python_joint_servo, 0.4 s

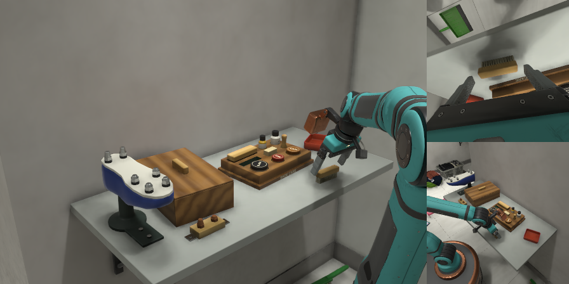R joints 27 -27 134 18 55 -47, 423 -124 47, 39 8 -92, -20 98 0, 108. Camera -588 658 640, 86 -34 -38, -38 -92 -2
arm.servo_j([0.476, -0.471, 2.342, 0.310, 0.963, -0.821])
arm.gripper.move(0.108)

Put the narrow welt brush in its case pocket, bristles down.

arm.servo_j([0.475, -0.465, 2.363, 0.317, 0.938, -0.832])
